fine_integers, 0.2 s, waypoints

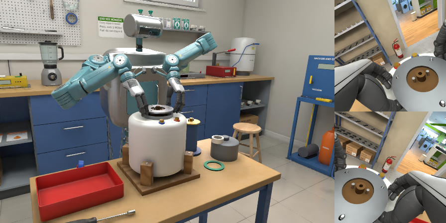R 517 -175 992, 6 25 -97, 98 -21 1, 36, tips 13 21 124, 23 72 125, 6 72 125. L 523 -37 990, 3 -26 -97, -99 -12 0, 36, tips 14 -21 124, 23 -73 125, 6 -72 125. Base. Camera 1374 -579 1243, -83 50 -26, 51 86 3
51656,-17505,99165,-23086,-18663,-3090,3599,1284,2146,12427,2350,7243,12517,621,7246,12545,52293,-3718,99002,22050,-19632,2890,3637,1365,-2116,12439,2344,-7284,12541,626,-7222,12548,0,0,0

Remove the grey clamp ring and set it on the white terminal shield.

51647,-17287,99127,-23060,-18659,-3114,3582,1529,2100,12384,2369,7205,12522,615,7193,12487,52216,-4081,98973,21988,-19647,2903,3588,1535,-2138,12448,2386,-7205,12534,623,-7252,12544,4,-20,-1
